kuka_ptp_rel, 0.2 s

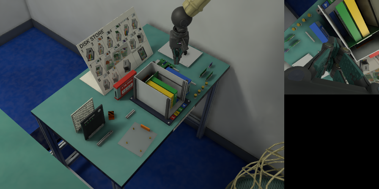R joints 151 26 -2 116 -36 -38 -79, 640 -387 243, 0 0 -100, 100 7 0, 0. Torso joints 695. Base. Camera 699 627 1187, 6 -63 -77, -99 -10 0

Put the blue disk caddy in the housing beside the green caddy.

PTP_REL {A1 -0.11, A2 0.34, A3 -0.76, A4 -0.83, A5 0.69, A6 -0.24, A7 -10.63}
